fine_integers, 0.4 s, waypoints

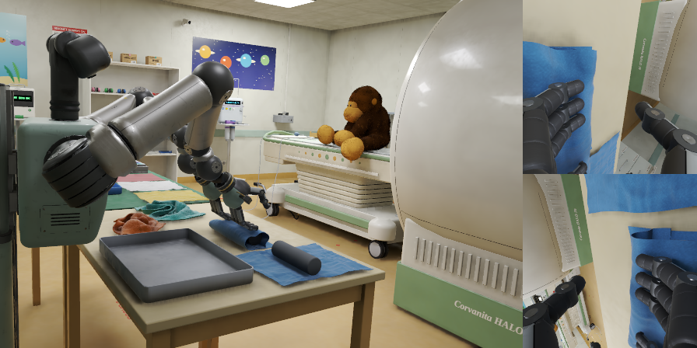R 609 92 898, 74 11 -66, -65 -8 -75, 60, tips 0 -39 145, 23 38 146, 0 38 147, -23 38 146. L 591 231 894, 74 10 -67, 66 8 75, 60, tips 0 40 145, 23 -38 147, 0 -38 146, -23 -37 147. Base. Camera 14 -1173 1233, 42 89 -15, 91 -42 5
60893,9179,89773,-18018,15879,-7069,5990,0,-3918,14507,2303,3847,14642,0,3841,14653,-2303,3842,14649,59123,23077,89371,16289,18464,8290,6043,0,3978,14514,2303,-3819,14693,0,-3835,14645,-2303,-3734,14665,0,0,0

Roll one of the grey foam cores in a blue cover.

61820,9290,90131,-16852,14825,-8148,5972,0,-3879,14523,2303,3865,14614,0,3879,14715,-2303,3843,14643,60213,23208,89749,15200,17249,9577,6004,0,3952,14556,2303,-3811,14699,0,-3924,14615,-2303,-3742,14678,-4,2,-2
